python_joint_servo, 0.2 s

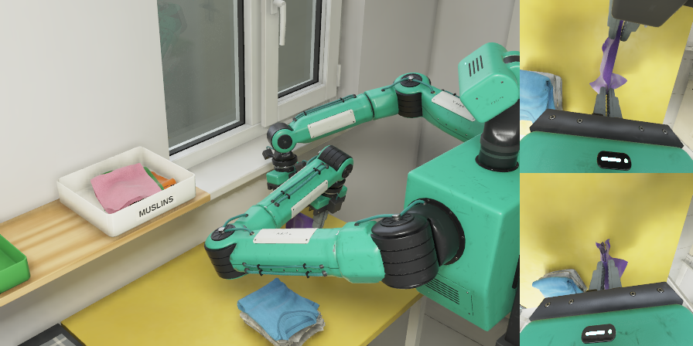R joints 95 10 -108 74 111 -81 -121, 614 3 939, -21 0 -98, 0 -100 0, 8. L joints 68 19 -77 112 60 -102 85, 509 5 940, 21 1 -98, 0 -100 -1, 4. Torso joints 650. Base. Camera -458 1077 1907, 65 -58 -49, -67 -75 0
right.servo_j([1.662, 0.180, -1.894, 1.294, 1.931, -1.406, -2.111])
right.gripper.move(0.008)
left.servo_j([1.189, 0.338, -1.339, 1.947, 1.048, -1.782, 1.481])
left.gripper.move(0.004)
torso.move(0.650)
base.move(0.000, 0.000, 0.000)

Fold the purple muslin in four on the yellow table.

right.servo_j([1.660, 0.168, -1.889, 1.282, 1.931, -1.410, -2.109])
right.gripper.move(0.004)
left.servo_j([1.189, 0.351, -1.335, 1.955, 1.051, -1.784, 1.477])
left.gripper.move(0.005)
